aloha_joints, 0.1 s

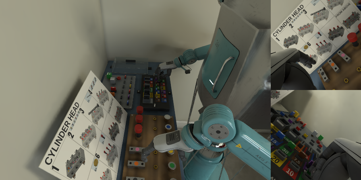R joints -40 24 2 118 -4 -19 28, 294 -313 30, 33 0 -94, 94 0 33, 0, tips 21 44 80, 17 48 124, 6 44 74. L joints -20 28 1 144 15 -82 22, 305 274 147, -3 0 -100, -100 0 3, 96, tips 15 12 123, 21 -106 124, 4 -106 125. Torso joints 417. Base. Camera 374 547 647, 6 -76 -64, -100 -8 0
[-0.352, 0.493, 0.022, 2.510, 0.270, -1.438, 0.382, 1.00, 0.015, 0.012, 0.123, 0.021, -0.106, 0.124, 0.004, -0.106, 0.125, -0.692, 0.414, 0.036, 2.054, -0.076, -0.334, 0.488, 0.00, 0.021, 0.044, 0.080, 0.017, 0.048, 0.124, 0.006, 0.044, 0.074, 0.417, 0.000, 0.000, 0.000]

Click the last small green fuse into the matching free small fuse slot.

[-0.350, 0.492, 0.021, 2.510, 0.269, -1.440, 0.383, 1.00, 0.015, 0.012, 0.123, 0.021, -0.106, 0.124, 0.004, -0.106, 0.125, -0.693, 0.436, 0.045, 2.040, -0.059, -0.326, 0.495, 0.00, 0.021, 0.044, 0.080, 0.017, 0.046, 0.124, 0.006, 0.044, 0.075, 0.417, 0.000, 0.000, 0.000]
